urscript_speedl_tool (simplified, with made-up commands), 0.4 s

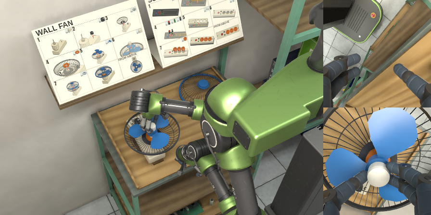R -58 1284 976, 0 100 0, -51 0 -86, 26, tips 0 -21 145, 12 22 146, -12 22 147. L 103 1356 812, 19 98 11, -85 11 51, 51, tips 0 35 146, 12 -34 147, -12 -34 146. Base. Camera 2354, -1 77 64, 100 1 0

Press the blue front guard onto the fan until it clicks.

right: speedl(in_tool([-0.001, 0.003, -0.001, -0.02, -0.01, -1.74]), a=5)
right: rq_move(181)
right: set_thumb([0.000, -0.020, 0.001])
right: set_index([0.000, 0.018, 0.001])
right: set_middle([0.000, 0.018, 0.001])
left: speedl(in_tool([0.000, 0.000, 0.000, 0.00, 0.00, 0.00]), a=5)
left: rq_move(151)
left: set_thumb([0.000, 0.000, 0.000])
left: set_index([0.000, 0.000, 0.000])
left: set_middle([0.000, 0.000, 0.000])
set_base([0.000, 0.000, 0.000])
